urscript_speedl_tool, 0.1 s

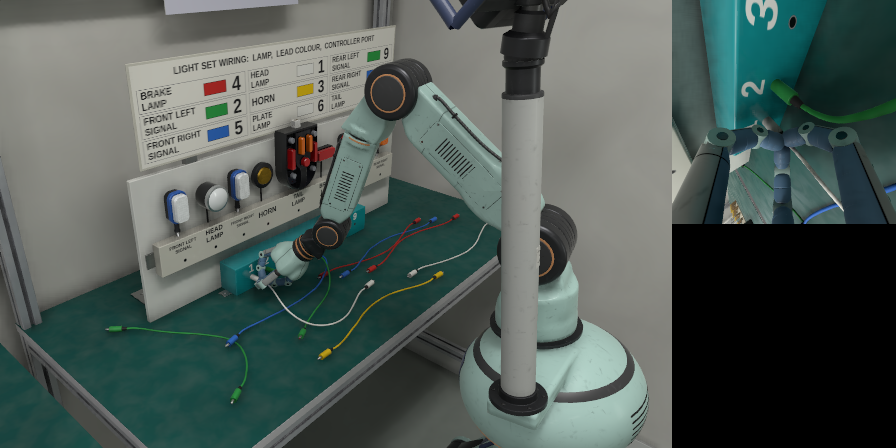R -164 740 1171, -67 71 23, 43 62 -66, 1, tips 0 -8 130, 8 2 133, -9 2 133. Base. Camera 774, 1 44 90, 100 -2 0

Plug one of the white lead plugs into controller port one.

speedl(in_tool([0.003, 0.017, -0.016, 0.00, 0.00, 0.00]), a=5)
rq_move(235)
set_thumb([0.000, -0.061, 0.016])
set_index([0.074, 0.044, 0.020])
set_middle([-0.073, 0.041, 0.019])
set_base([0.000, 0.000, 0.00])
